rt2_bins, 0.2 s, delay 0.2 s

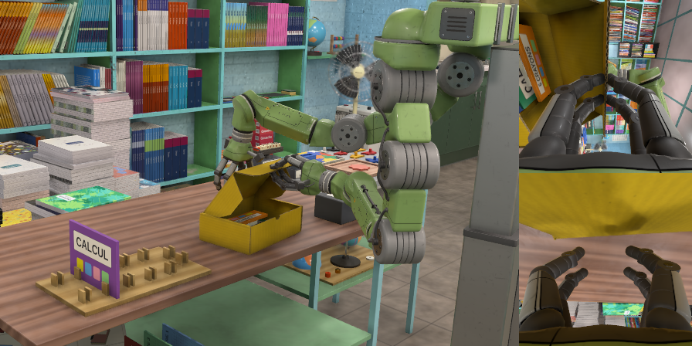R 689 -58 118, 19 -1 -98, 8 100 0, 58, tips 19 -37 147, 18 37 147, -18 37 147, -18 -37 146. L 497 -1 216, 100 -5 4, -4 0 100, 0, tips 18 6 146, 18 -7 146, -18 -7 147, -18 6 146. Base. Camera -445 1568 675, 52 -82 -25, -84 -55 4

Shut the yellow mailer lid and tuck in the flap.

0 126 132 124 126 128 130 138 128 128 128 128 128 128 128 128 128 128 128 128 121 128 118 128 124 128 255 128 130 128 128 126 129 128 126 129 128 130 129 128 128 128
